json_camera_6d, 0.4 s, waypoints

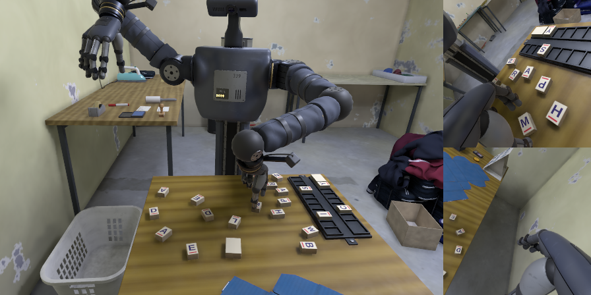R -287 -199 727, -3 93 38, -14 37 -92, 96, tips 15 -12 123, 21 106 124, 4 106 125, -13 107 122, -28 104 102. L 101 142 791, -3 93 37, -32 35 -88, 54, tips 15 -12 125, 24 -81 125, 7 -82 126, -10 -40 66, -21 -39 59. Base. Camera 465, 3 -93 -38
{"right": {"position": [-0.287, -0.199, 0.727], "rotation": [0.990, 0.080, -0.116, -0.137, 0.368, -0.920], "gripper": 0.096, "thumb": [0.015, -0.012, 0.123], "index": [0.021, 0.106, 0.124], "middle": [0.004, 0.106, 0.125], "ring": [-0.013, 0.107, 0.122], "little": [-0.028, 0.104, 0.102]}, "left": {"position": [0.101, 0.142, 0.791], "rotation": [0.947, 0.143, -0.286, -0.319, 0.347, -0.882], "gripper": 0.054, "thumb": [0.015, -0.012, 0.125], "index": [0.024, -0.081, 0.125], "middle": [0.007, -0.082, 0.126], "ring": [-0.010, -0.040, 0.066], "little": [-0.021, -0.039, 0.059]}, "base": [0.000, 0.000, 0.000]}

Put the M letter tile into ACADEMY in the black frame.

{"right": {"position": [-0.287, -0.199, 0.727], "rotation": [0.990, 0.080, -0.116, -0.137, 0.368, -0.919], "gripper": 0.096, "thumb": [0.015, -0.012, 0.123], "index": [0.021, 0.106, 0.124], "middle": [0.004, 0.106, 0.125], "ring": [-0.013, 0.107, 0.122], "little": [-0.028, 0.104, 0.102]}, "left": {"position": [0.102, 0.147, 0.793], "rotation": [0.947, 0.144, -0.286, -0.319, 0.346, -0.882], "gripper": 0.048, "thumb": [0.015, -0.017, 0.125], "index": [0.023, -0.076, 0.125], "middle": [0.007, -0.077, 0.126], "ring": [-0.010, -0.040, 0.066], "little": [-0.021, -0.039, 0.060]}, "base": [0.000, 0.000, 0.000]}
